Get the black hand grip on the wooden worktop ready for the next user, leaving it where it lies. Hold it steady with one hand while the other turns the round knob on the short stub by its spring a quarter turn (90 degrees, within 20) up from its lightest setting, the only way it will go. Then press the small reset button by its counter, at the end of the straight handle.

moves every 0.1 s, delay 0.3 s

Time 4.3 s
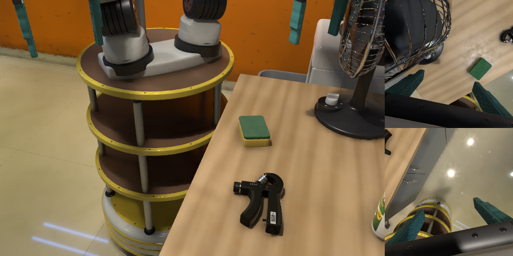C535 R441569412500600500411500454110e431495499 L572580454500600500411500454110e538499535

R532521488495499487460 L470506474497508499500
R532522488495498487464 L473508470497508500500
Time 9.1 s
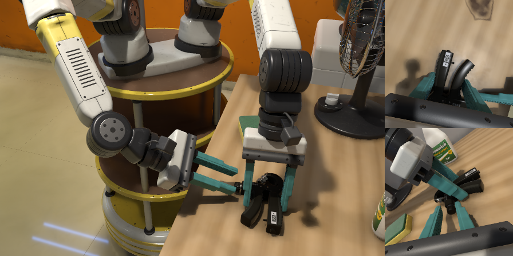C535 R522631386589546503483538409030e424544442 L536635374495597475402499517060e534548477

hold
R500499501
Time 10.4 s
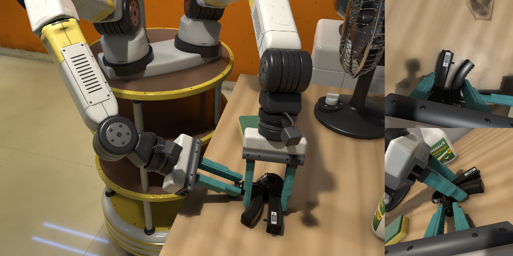C535 R525633385589546502483538409020e425546441 L536635374495597475402499517060e534548477

R500499502485500503500
R500499503483500504500
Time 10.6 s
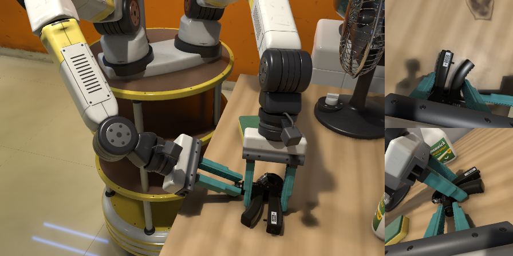C535 R525633385589546502483538409020e425546441 L536635374495597475401500517060e534548477

R500499502482500504500
R501499502482500503500
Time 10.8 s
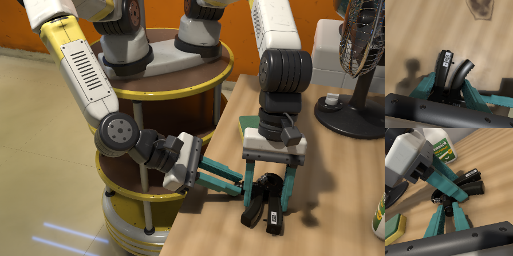C535 R525633385588548498482529406020e424544442 L536635374495597475402499517060e534548477

R500500502482500503500
R501500503481500503500 L500499502
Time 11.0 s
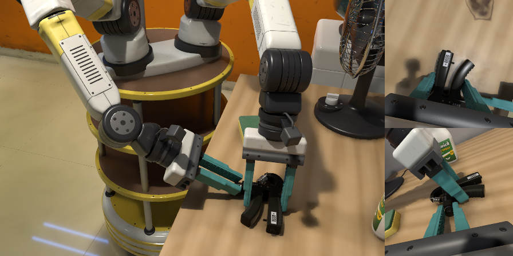C535 R525632386587549493481519404020e422543443 L536635374495597475402499517060e534548477

R501500503481500503500
R501501503482500503500
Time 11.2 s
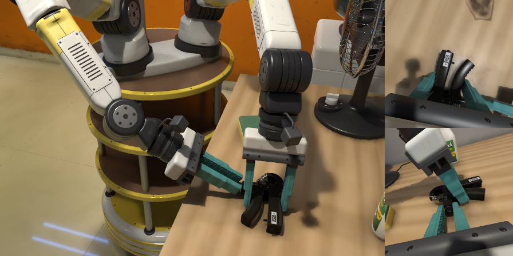C535 R525632386585550485481502402020e418543444 L536635374495597475402499517060e534548477

R501501503484500503500
R500501502486500503500
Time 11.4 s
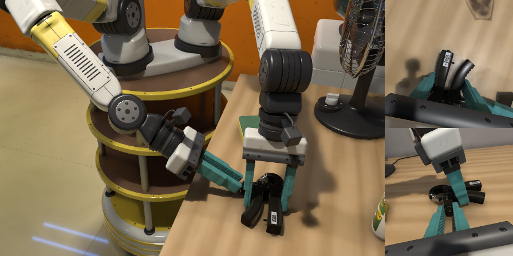C535 R525632386584549477481487403020e411546445 L536635374495597475402500518060e534548477

R501500502490500502500e488528498
R501500501495500500500e498511498
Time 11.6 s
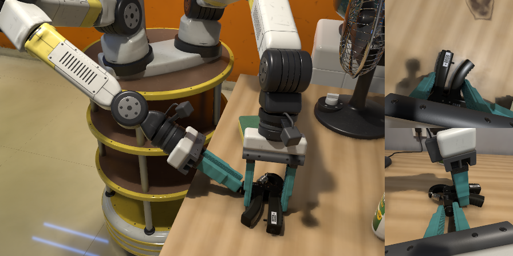C535 R525632387582548470482473405020e402555444 L536635374495597475402500518060e534548477

Re502503498
hold
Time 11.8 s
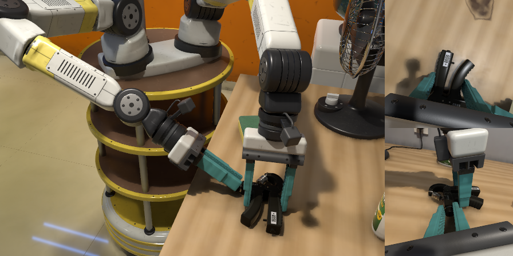C535 R525633387581547466482464409020e396565444 L536635374495597475402500518060e534548477

hold
R501500501500500500510
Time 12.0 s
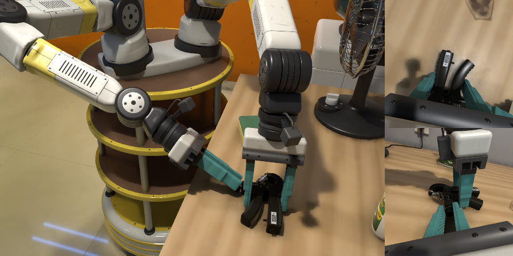C535 R525633387581546464483461410020e395568444 L536635374495597475402500517060e534548477

hold
hold
L500499502499500500500
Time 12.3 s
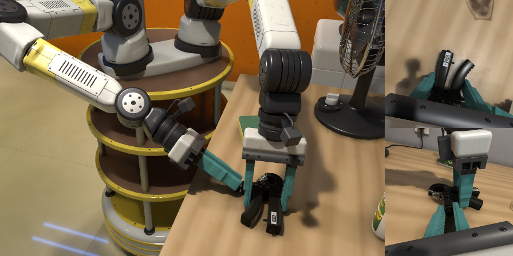C535 R525633387581546465483461410020e395568444 L536635374495597475402500517060e534548477

R501499502504500499500
R501499502510500498500
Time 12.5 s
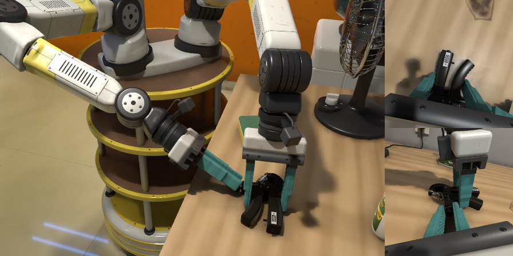C535 R525633387581546465483461410028e395567444 L536635374495597475402500517060e534548477

R501499501514500498500
R500498500516500497500
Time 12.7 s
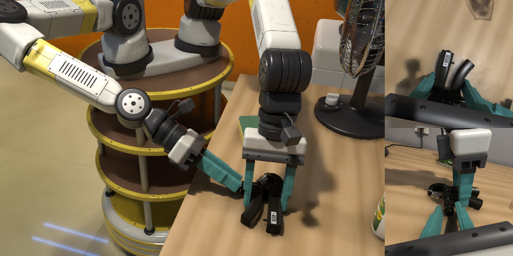C535 R525633386581546465483461410030e395568444 L536635374495597475402499517060e534548477

R500498499517500496500e540458500
R500498500518500497500e542466500 L501499501
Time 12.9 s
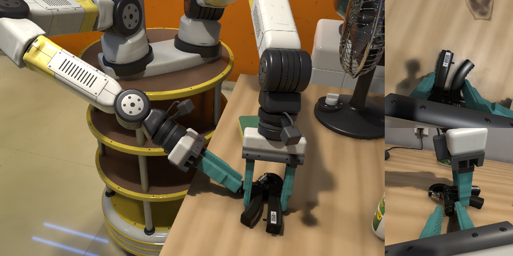C535 R525633387582547468482468407030e397563444 L536635374495597475402499517060e534548477

R500497500518500497500e536478499
R499499500518500497500e529490496
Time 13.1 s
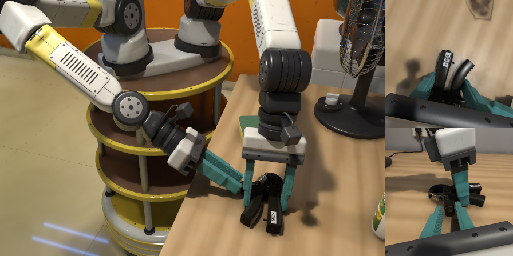C535 R525633386583549472482477404030e404554444 L536635374495597475402499517060e534548477

R500499500518500497500
R500500501518500497500
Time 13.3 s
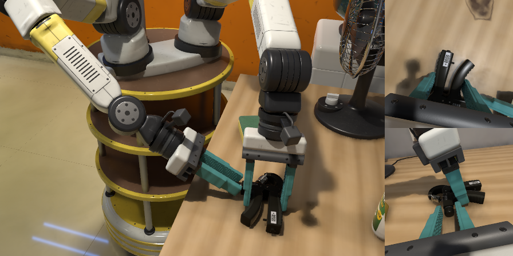C535 R525633386584549479481491402030e412546444 L536635374495597475402499517060e534548477

R500500501517500497500
R500500500515500497500
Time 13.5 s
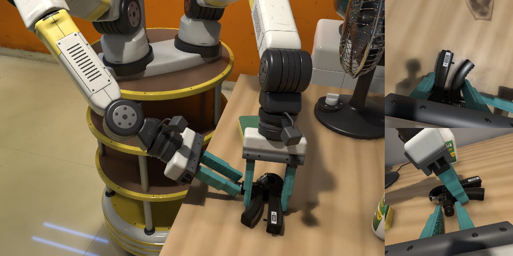C535 R525632386586549487481509402030e418543444 L536635374495597475402499517060e534548477

R501500501510500498500
R501500502
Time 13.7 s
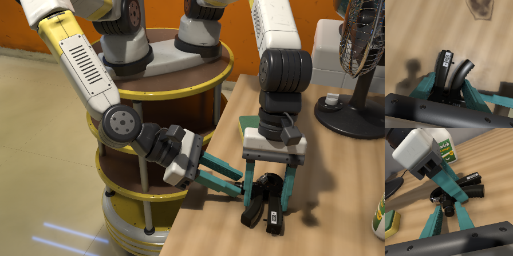C535 R524632385587549494481523404030e422543443 L536635374495597475402499517060e534548477

hold
R500499501
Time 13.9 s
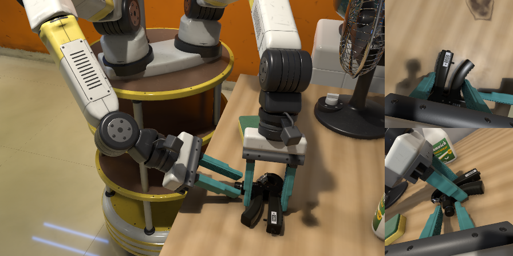C535 R524633385588547500482535408030e424545441 L536635374495597475402499517060e534548477

hold
R500499501500499500470
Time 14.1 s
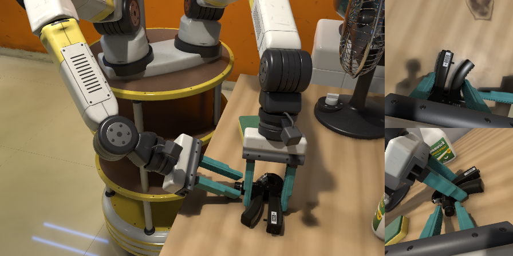C535 R525633385589546502482538409030e425546441 L536635374495597475402499517060e534548477

hold
hold
hold
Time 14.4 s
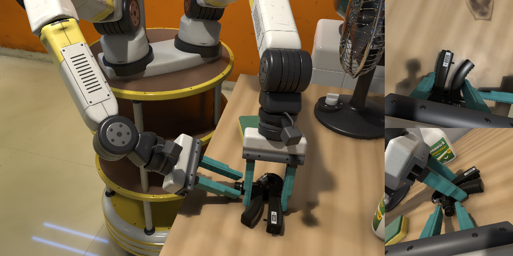C535 R524633385589546502482538409030e425546441 L536635374495597475402499517060e534548477

hold
hold
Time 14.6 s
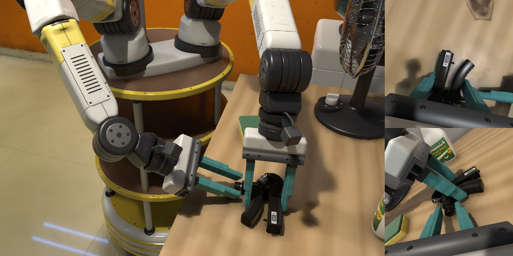C535 R524633385589546503483538409029e425546441 L536635374495597475402499517060e534548477

R500499501497501501500
R501499502491501502500
